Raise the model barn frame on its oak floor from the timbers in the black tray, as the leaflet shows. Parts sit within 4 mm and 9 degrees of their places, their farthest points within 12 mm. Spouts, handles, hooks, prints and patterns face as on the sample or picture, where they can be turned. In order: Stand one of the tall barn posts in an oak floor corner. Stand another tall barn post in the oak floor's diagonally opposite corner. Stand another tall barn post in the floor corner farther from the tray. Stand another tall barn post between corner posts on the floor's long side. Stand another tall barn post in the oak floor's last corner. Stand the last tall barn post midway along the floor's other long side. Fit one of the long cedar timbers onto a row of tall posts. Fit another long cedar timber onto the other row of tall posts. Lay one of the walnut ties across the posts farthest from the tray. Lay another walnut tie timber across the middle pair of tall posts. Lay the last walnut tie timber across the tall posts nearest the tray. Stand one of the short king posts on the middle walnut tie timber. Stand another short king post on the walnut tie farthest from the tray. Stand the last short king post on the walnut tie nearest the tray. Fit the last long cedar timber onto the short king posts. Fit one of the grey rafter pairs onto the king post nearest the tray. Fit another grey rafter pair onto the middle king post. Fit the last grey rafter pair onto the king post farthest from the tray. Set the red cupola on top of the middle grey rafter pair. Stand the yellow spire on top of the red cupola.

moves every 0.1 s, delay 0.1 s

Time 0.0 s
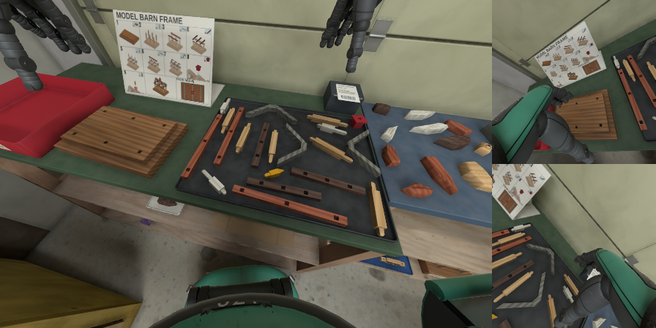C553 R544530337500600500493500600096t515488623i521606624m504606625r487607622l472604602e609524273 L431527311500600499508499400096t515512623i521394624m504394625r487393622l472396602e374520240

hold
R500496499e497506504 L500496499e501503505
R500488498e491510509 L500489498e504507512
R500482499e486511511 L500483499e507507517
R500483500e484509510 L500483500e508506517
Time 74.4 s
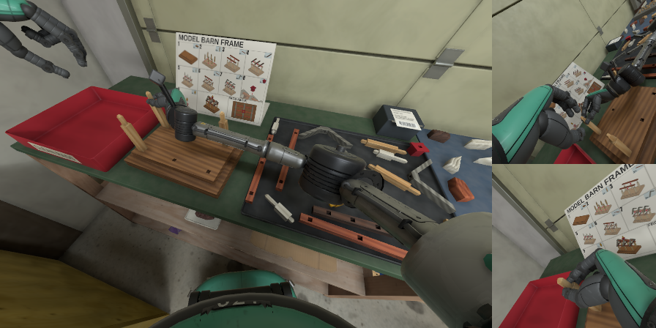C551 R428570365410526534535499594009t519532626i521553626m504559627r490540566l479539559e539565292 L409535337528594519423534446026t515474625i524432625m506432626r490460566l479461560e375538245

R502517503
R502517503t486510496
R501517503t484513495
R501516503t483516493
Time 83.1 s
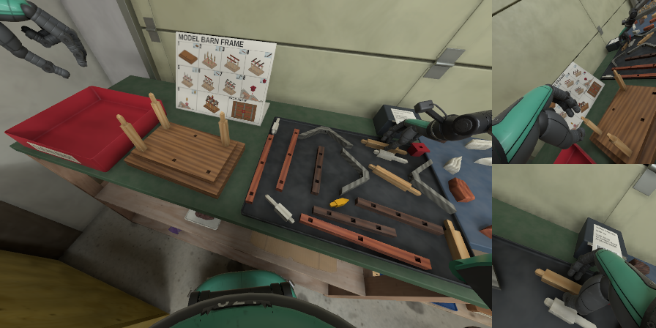C552 R627602350477597512543499590031t515524624i524569625m506571626r490540566l479539559e625533240 L409536337528594519423534446026t515474625i524432625m506432626r490460566l479461560e375538245

R500504499m500499500
hold
hold
hold
R500500500t501511500i498495500m497493500
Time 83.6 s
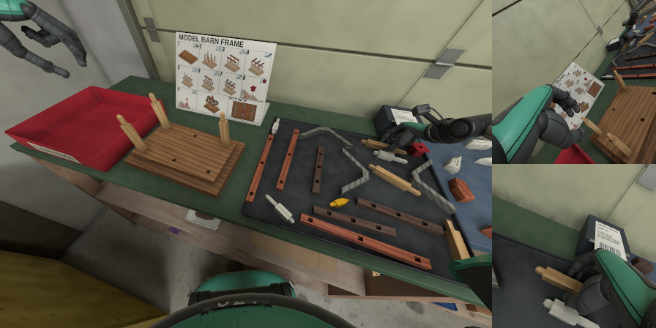C552 R627603350477597512543500590030t515524624i524569625m506570626r490540566l479539559e625534241 L409535337528594519423534446026t515474625i524432625m506432626r490460566l479461560e375538245

Rt501511501
Rt501512500i498495500m498493500
Rt501509499i499494500m500494499
Rt501516497m501492499
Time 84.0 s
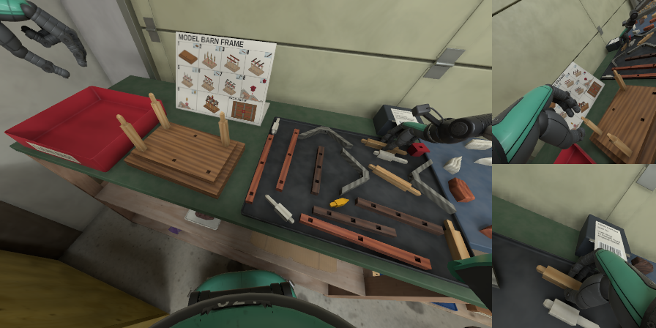C552 R627603350477597512543499590017t516533625i522565626m503564626r490540566l479539559e625534241 L409536337528594519423534446026t515474625i524432625m506432626r490460566l479461560e375538245

Rt501520495
Rt501523493i499494500m501491498
Rt500523493m501489496
Rt499522492
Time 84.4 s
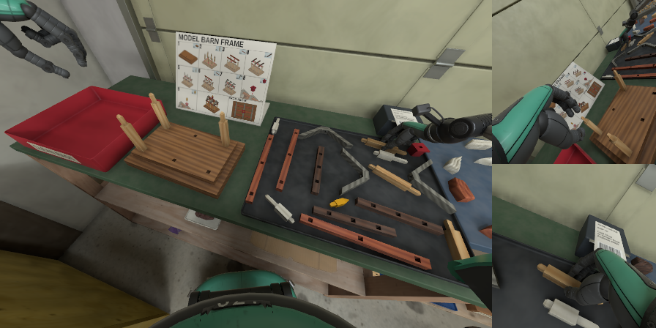C552 R627603350477597512543499590015t516536626i521566627m504564628r490540566l479539559e625534241 L409536337528594519423534446026t515474625i524432625m506432626r490460566l479461560e375538245

Rt497520493m500488495
hold
hold
R500495500
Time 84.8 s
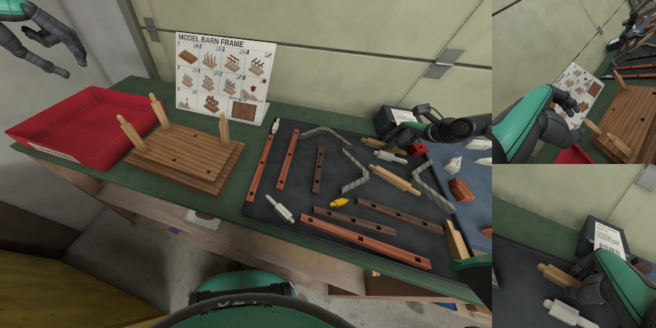C552 R627603351477597512543499590015t516536626i521567628m504565628r490540566l479539559e625534241 L409536337528594519423534446026t515474625i524432625m506432626r490460566l479461560e375538245

R500487500
R500477501
R497470500500499499500
R487465500501496498500
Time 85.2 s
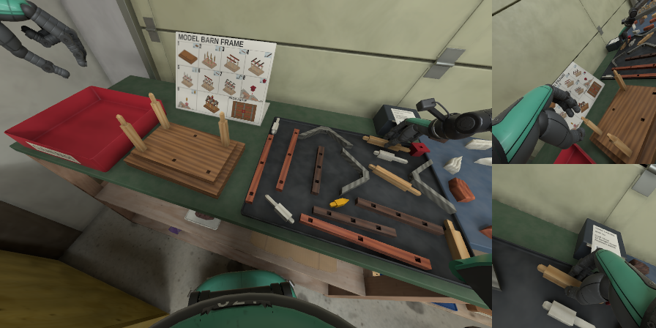C552 R627599350477597512543500590015t515536626i521567628m504565628r490540566l479539559e625533240 L409536337528594519423534446026t515474625i524432625m506432626r490460566l479461560e375538245

R476462500502492496500
R465460500504489495500
R460458500505488494500
R457458500505487494500
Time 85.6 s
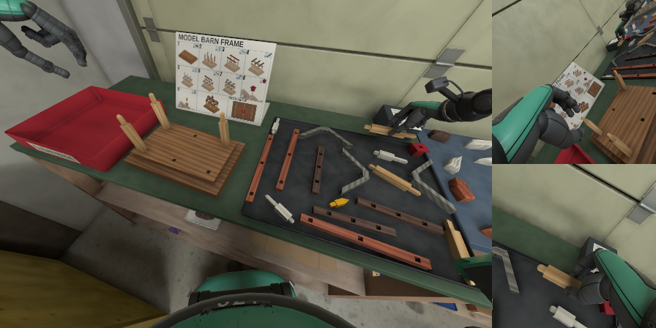C552 R618584351481597512534495594015t515536626i521567628m504565628r490540566l479539559e626529237 L409536337528594519423534446026t515474625i524432625m506432626r490460566l479461560e375538245

R456457500505487494500
R455459500505486494500
R454460500505486494500
R453461500505485494500
